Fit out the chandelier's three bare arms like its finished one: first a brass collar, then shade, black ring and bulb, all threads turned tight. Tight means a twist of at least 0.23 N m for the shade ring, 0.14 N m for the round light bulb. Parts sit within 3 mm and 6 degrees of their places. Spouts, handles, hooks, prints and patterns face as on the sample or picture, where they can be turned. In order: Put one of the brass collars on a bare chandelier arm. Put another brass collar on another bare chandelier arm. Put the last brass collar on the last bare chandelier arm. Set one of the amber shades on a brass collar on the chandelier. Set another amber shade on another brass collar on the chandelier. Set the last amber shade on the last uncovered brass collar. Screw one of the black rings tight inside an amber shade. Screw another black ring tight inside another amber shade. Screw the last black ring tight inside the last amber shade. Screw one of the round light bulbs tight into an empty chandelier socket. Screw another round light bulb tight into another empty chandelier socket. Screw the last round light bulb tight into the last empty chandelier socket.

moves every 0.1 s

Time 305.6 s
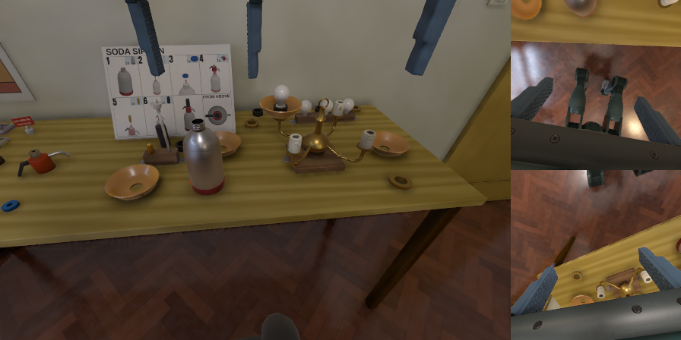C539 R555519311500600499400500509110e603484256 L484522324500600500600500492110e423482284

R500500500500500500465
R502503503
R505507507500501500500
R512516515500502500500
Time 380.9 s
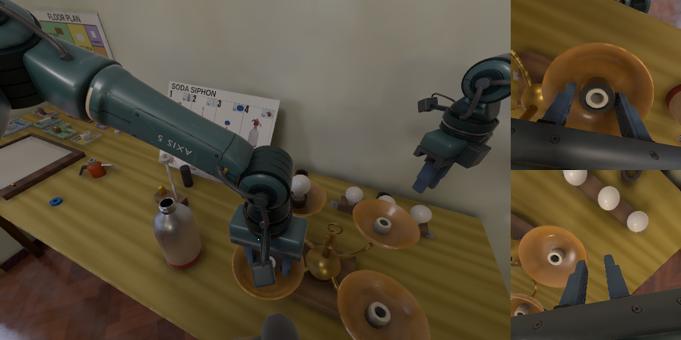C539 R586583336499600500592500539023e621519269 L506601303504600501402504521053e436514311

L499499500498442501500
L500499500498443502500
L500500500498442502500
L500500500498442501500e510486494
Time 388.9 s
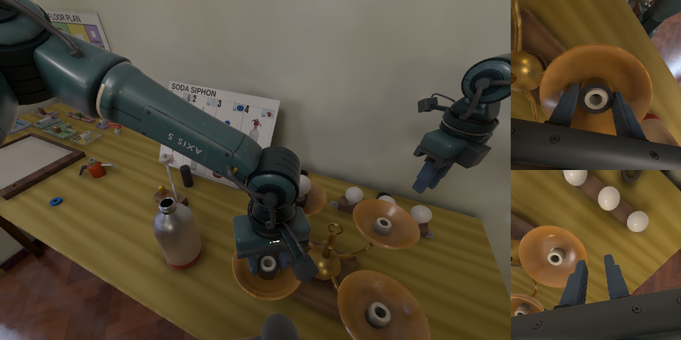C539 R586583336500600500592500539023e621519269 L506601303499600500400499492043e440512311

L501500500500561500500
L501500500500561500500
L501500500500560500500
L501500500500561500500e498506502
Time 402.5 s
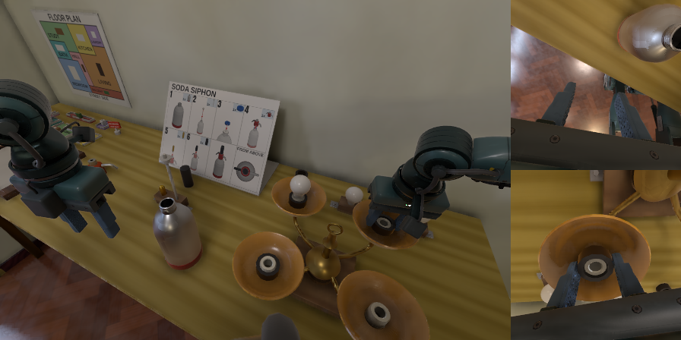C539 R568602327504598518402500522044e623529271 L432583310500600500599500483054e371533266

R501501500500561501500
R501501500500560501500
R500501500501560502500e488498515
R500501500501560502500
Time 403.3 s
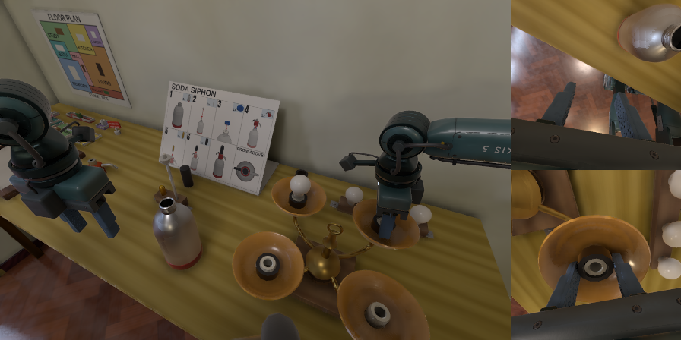C539 R568602326517598492540500592044e614528282 L432583310500600500599500483054e371533266

R498501500501560501500
R498501501501560501500
R498501501501561501500
R498501501501561501500e506498493
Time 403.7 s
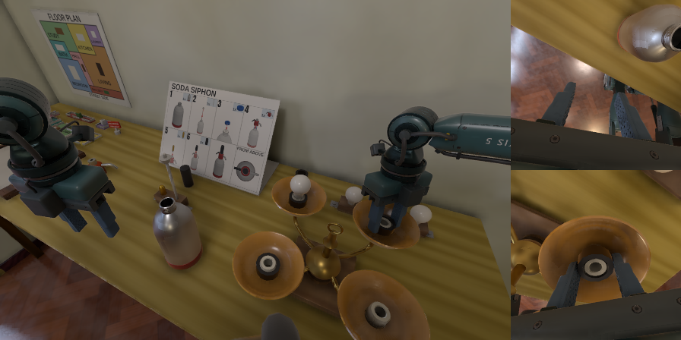C539 R568602325504598481599500517044e615530282 L432583310500600500599500483054e371533266

R498501502501561501500
R498501502501560500500
R498501502501560500500
R499501503501561501500
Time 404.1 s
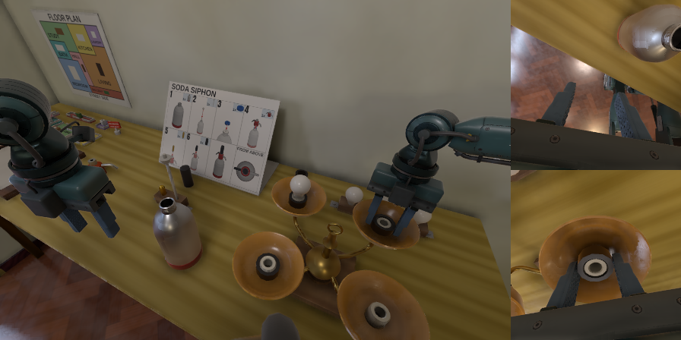C539 R567603325491598484583499444044e618529277 L432583310500600500599500483054e371533266

R499501503501561501500
R499501503501561501500e510496484
R500501503501560501500
R500501503501560501500
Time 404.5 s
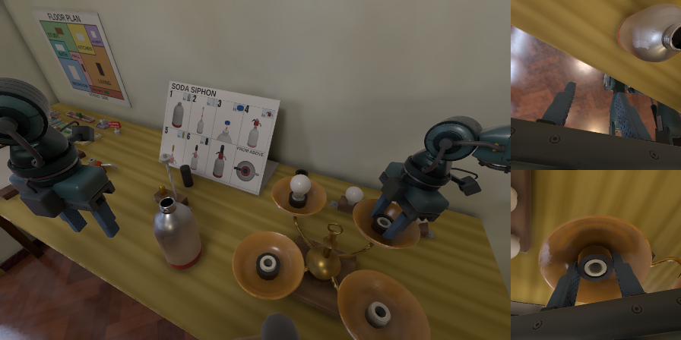C539 R567602326482598499498499400044e622528271 L432583310500600500599500483054e371533266

R500501503501558501500
R500501502501539501500
hold
R500500501501503500500
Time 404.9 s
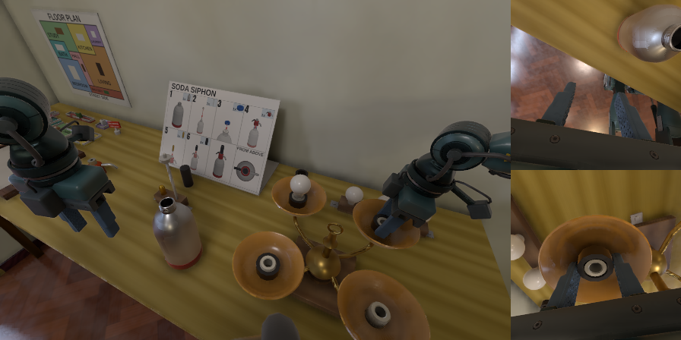C539 R567603326484598507455499411044e624528268 L432583310500600500599500483054e371533266

hold
hold
R500500501501500500510
R500500501501500500508
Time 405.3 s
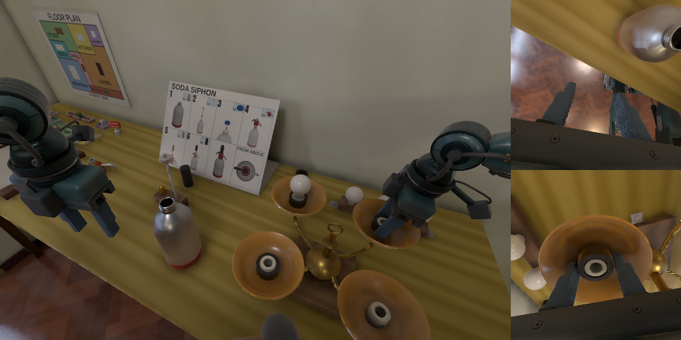C539 R567603326484598508454499411046e624528268 L432583310500600500599500483054e371533266

hold
hold
R500500500500497500500
R500500500503478497500e499499502
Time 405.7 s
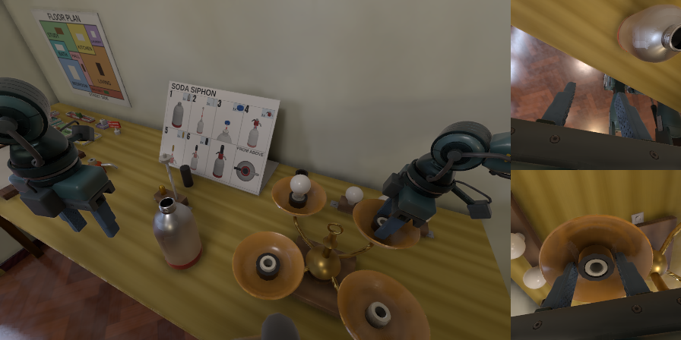C539 R567603327483598508455500410052e624528268 L432583310500600500599500483054e371533266

R500500500506456495500
R500500499508444494500e499501502
R501501499508441493500
R500500500508440493500
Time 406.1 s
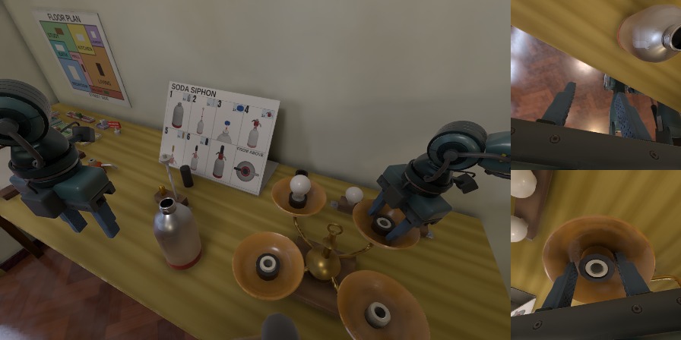C539 R567603326486599507537511408052e624528269 L432583310500600500599500483054e371533266

R500500500507440494500e498500503
R501500500507441494500
R501500500507441494500
R500500500506440495500e498499503
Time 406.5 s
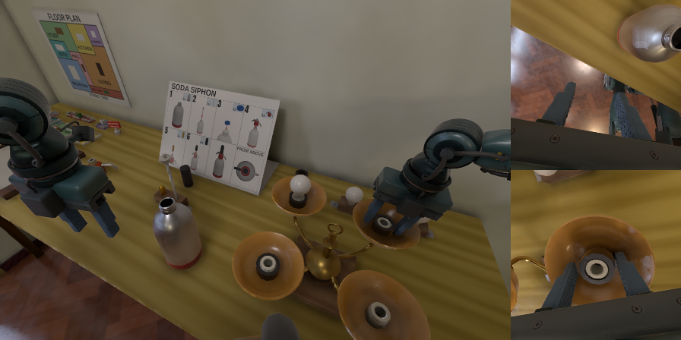C539 R567603326489599506595512470052e623529270 L432583310500600500599500483054e371533266

R500500500506440495500
R500500500506440495500
R500500500505440494500 L500500500
R500500500504440495500
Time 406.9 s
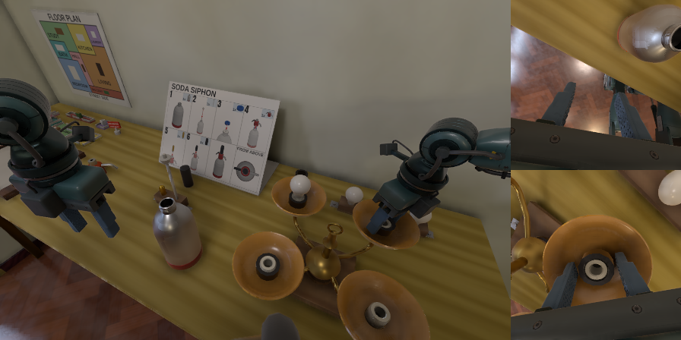C539 R567603326491600504584505555052e623529271 L432583310500600500599500483054e371533266

R500500500504440495500e498499503
R500500500504440496500
R500500500504440496500
R501500500503440496500e499501502
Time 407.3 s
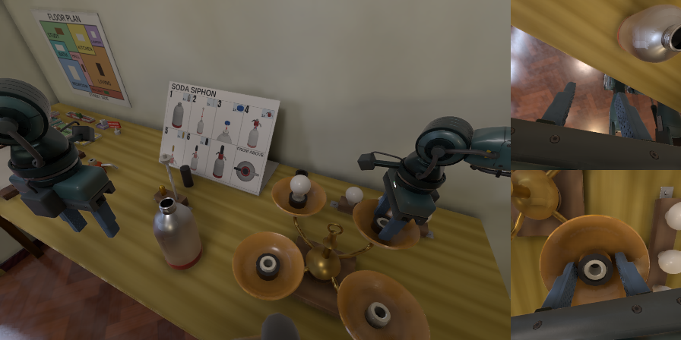C539 R567603326493600503511498599052e622530272 L432583310500600500599500483054e371533266

R501500500503440496500
R500500500502440496500
R500500500502440496500e498500503
R500499500502440497500
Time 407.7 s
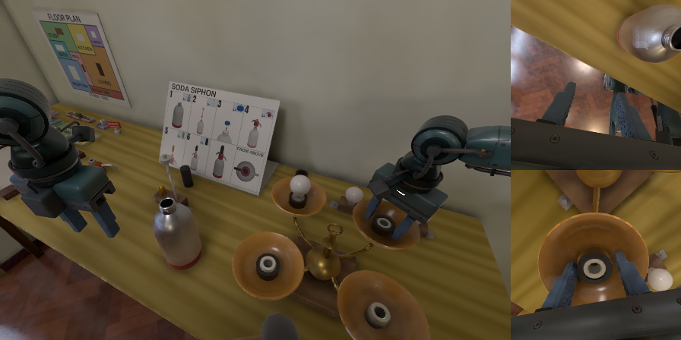C539 R567603326496600502439496579052e621530273 L432583310500600500599500483054e371533266

R500499500501440497500
R500500500501440497500e498500503
R500501500500440497500
R501500500500440497500
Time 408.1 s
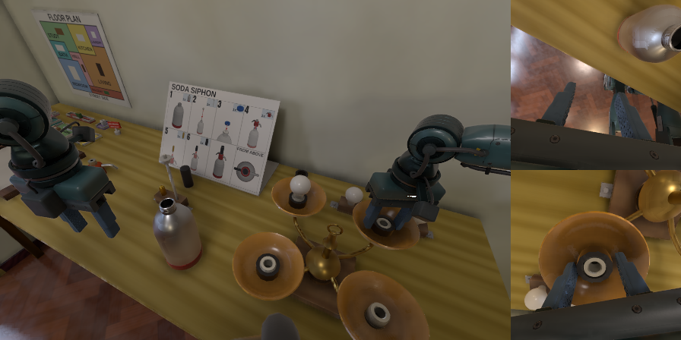C539 R567603326498600500400498493052e621531274 L432583310500600500599500483054e371533266

R501500499500443497489e498499502
R500500500500462498500
R499500500500484499500
hold
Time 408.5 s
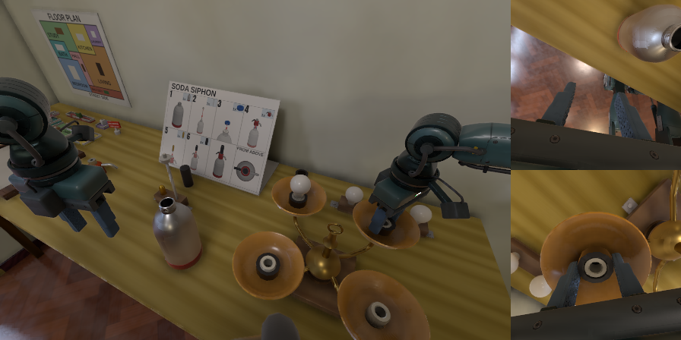C539 R567602326500600500413500450043e620530275 L432583310500600500599500483054e371533266

R500500500500503500500
R500500500500522500496
R500500500500545501500
R500500500500557501500e500499500
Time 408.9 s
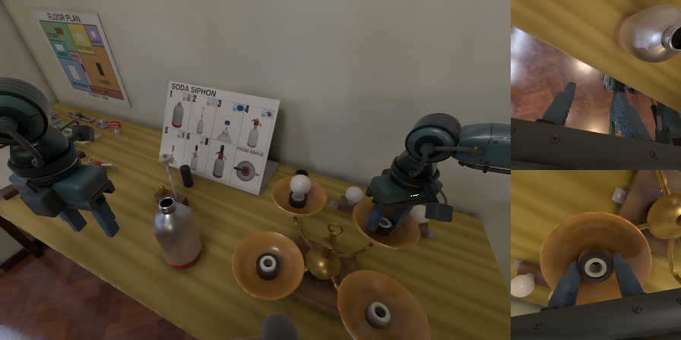C539 R567602326500600500402500480043e620530275 L432583310500600500599500483054e371533266

R500500500500560501500
R499500500500560501500e499495500
R499500500500560501500
R499500500501560502500
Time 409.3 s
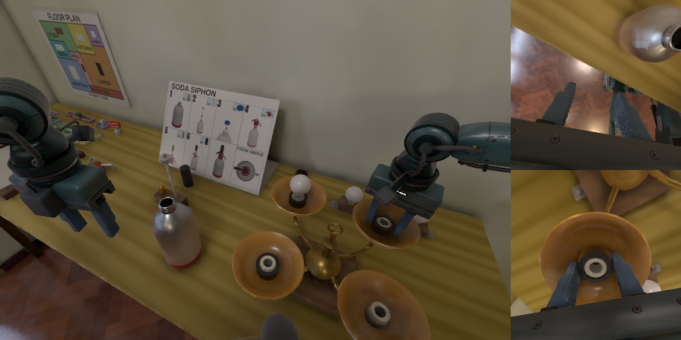C539 R568602326501600499422501562043e620529275 L432583310500600500599500483054e371533266

R499500501501560502500
R499500501501560502500e500497499
R498500501501560501500
R498500501502560501500
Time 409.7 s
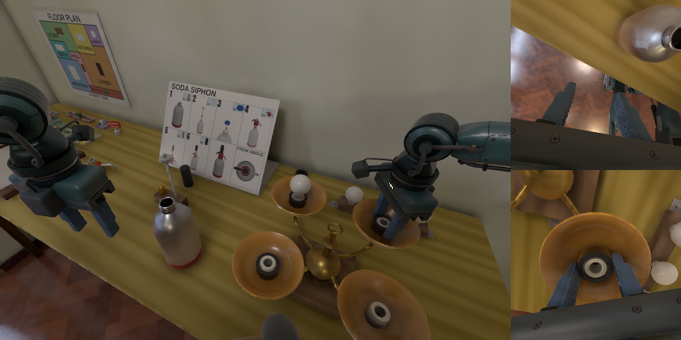C539 R568603326501600499508501600043e619528275 L432583310500600500599500483054e371533266

R498500501502560501500
R498500502502560501500e500496499
R498500502502560501500
R499500502502560501500
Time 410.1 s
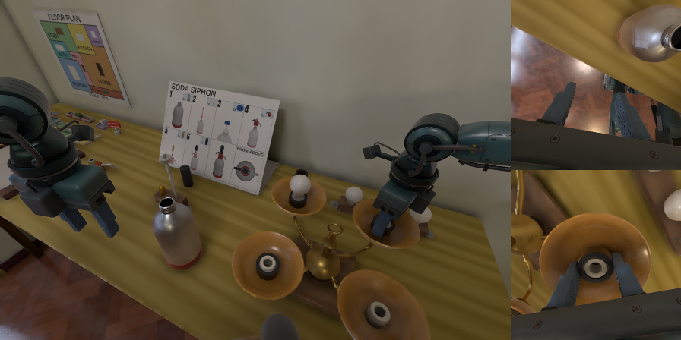C539 R568603326500600498575501566043e619527275 L432583310500600500599500483054e371533266

R499500502502560500500
R499500502502560500500e499496500
R499500503502560500500
R499500503501560500500
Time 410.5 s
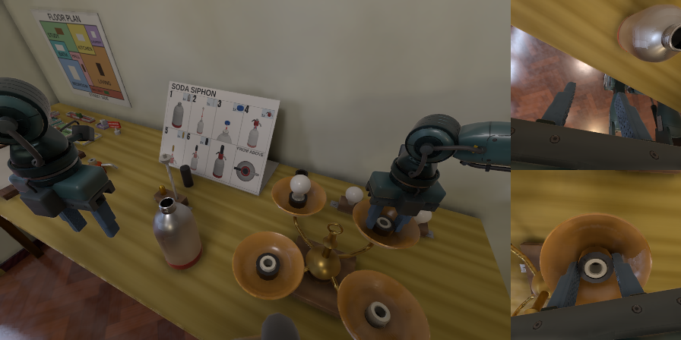C539 R568603326500600499599500485043e619526275 L432583310500600500599500483054e371533266

R499500503501560500500
R500500502501560500500e499495500
R500500502501560500500
R500500502501560500500
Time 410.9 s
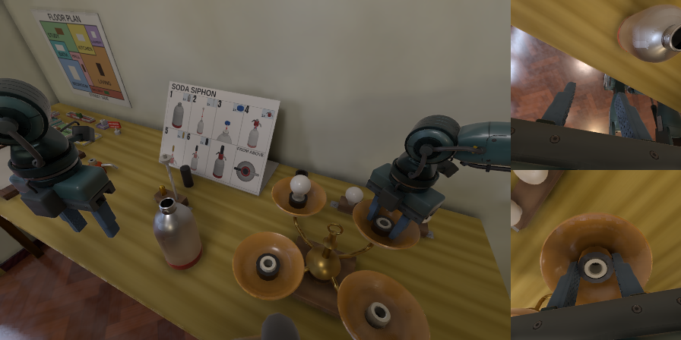C539 R567603326500600499542500409043e619525275 L432583310500600500599500483054e371533266

R500500502501560500500
R500500502501560500500e498495501
R500500502501558500500
R500500501501539500500
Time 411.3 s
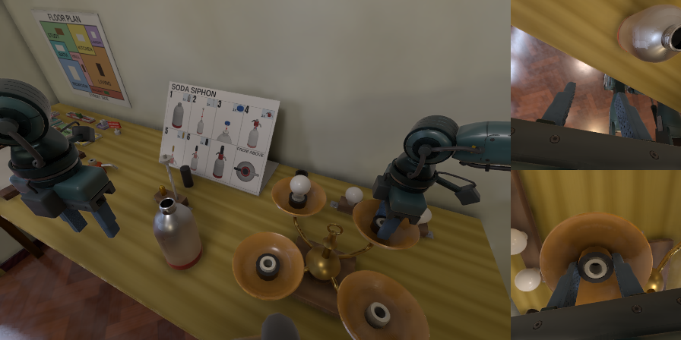C539 R567603326500600500461500408043e618524276 L432583310500600500599500483054e371533266

hold
hold
R500500501501500500500
R500500501501500500510
R500500501501500500509
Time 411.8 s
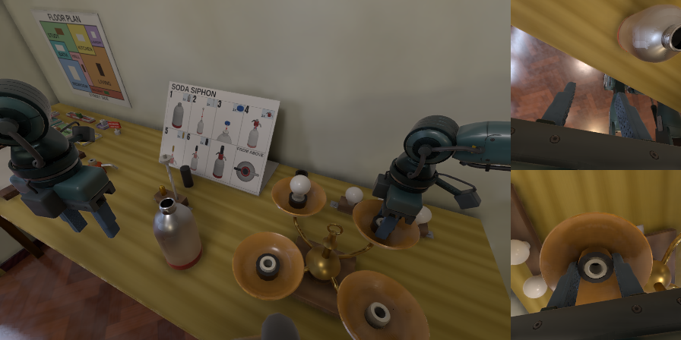C539 R567603326500600500456500410046e618524276 L432583310500600500599500483054e371533266

hold
R500500500500500500500
R500500500500497500500
R500500500500478500500
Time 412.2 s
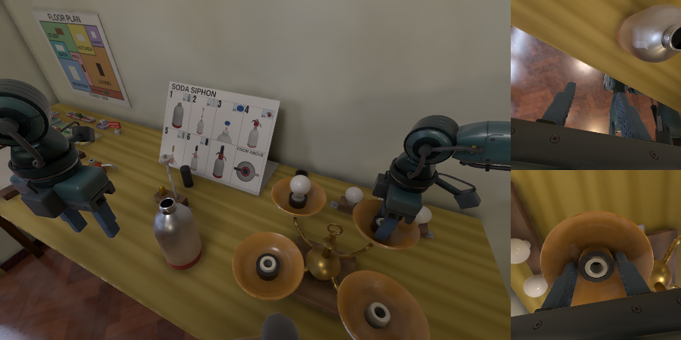C539 R567603326500600500457500410052e618524276 L432583310500600500599500483054e371533266

R500500500500454500500e501501499
R501500500500442499500
R500500500500439499500
R500500499500438499500
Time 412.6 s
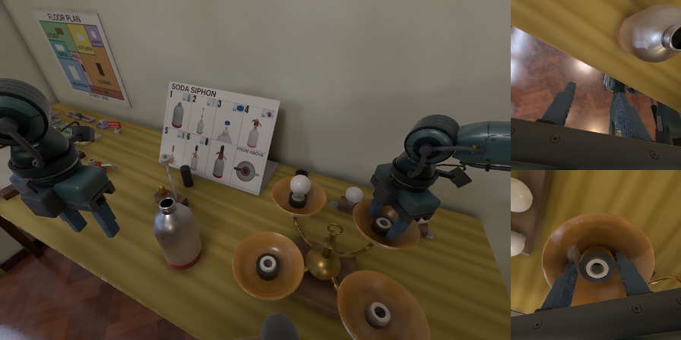C539 R567603326500600500531500405052e619525275 L432583310500600500599500483054e371533266

R500500500500438499500e500500500
R500500500500439499500
R500500500500439500500
R500500500500438500500
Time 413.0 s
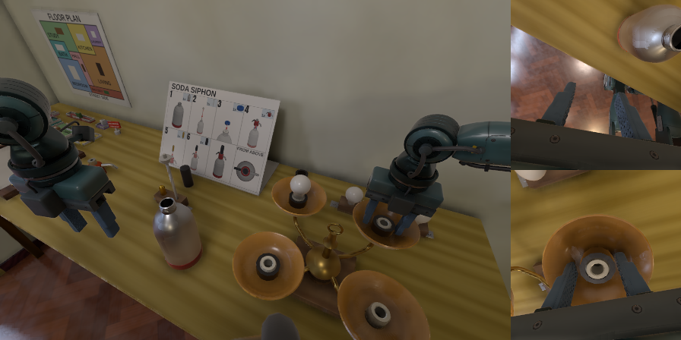C539 R567603326500600500594500465052e619526275 L432583310500600500599500483054e371533266

R500500500500438499500e501503500
R500500500500439499500
R500500500500439499500e500501500
R501500500500438500500
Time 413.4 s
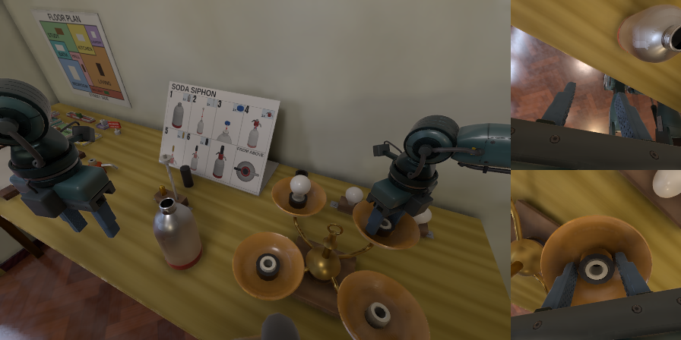C539 R567603326500600500586500551052e619528275 L432583310500600500599500483054e371533266

R500500500500438500500
R500500500500439500500e500501500
R500500500500439499500
R500500500500438499500
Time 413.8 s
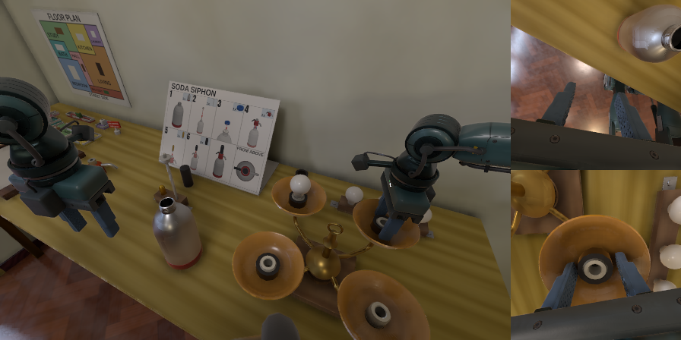C539 R567603326500600500514500599052e620528275 L432583310500600500599500483054e371533266

R500500500500438499500e501503500
R500500500500439500500
R500500500500439500500e500500500
R500500500500438499500
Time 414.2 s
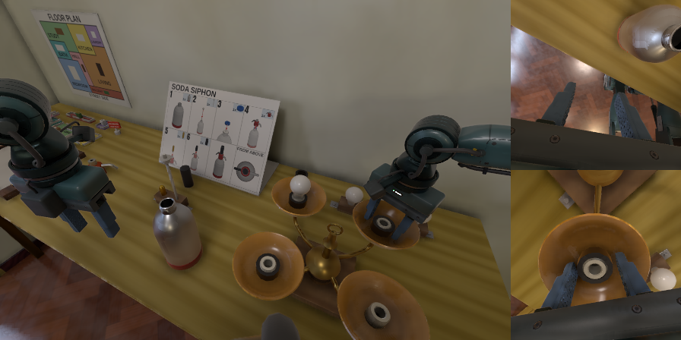C539 R567603326500600500431500573052e620530275 L432583310500600500599500483054e371533266

R500500500500438499500
R500500500500438499500
R500500500500439499500e500500500
R500500500500439499500
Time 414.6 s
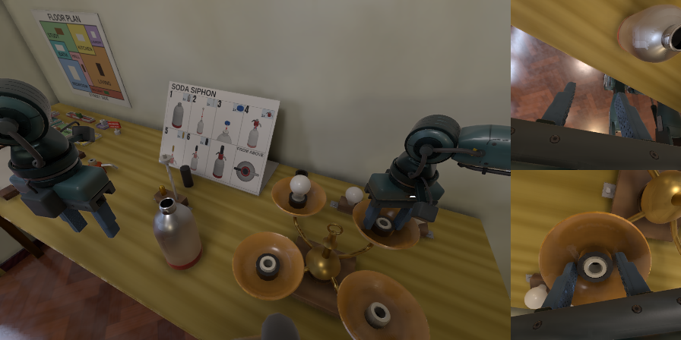C539 R567603326500600500400500491052e620530275 L432583310500600500599500483054e371533266

R500500500500441500488
R500500500500461500500
R500500500500484500500
hold
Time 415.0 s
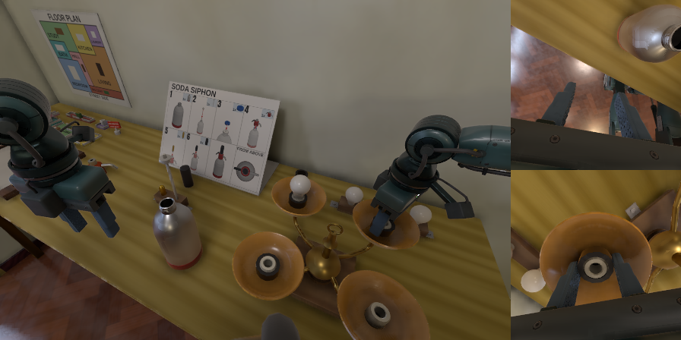C539 R567603326499600500421500439043e620531275 L432583310500600500599500483054e371533266

R500500501500503499500
R500500501500523500496e499497501
R500500501500545500500
R500500500500557500500
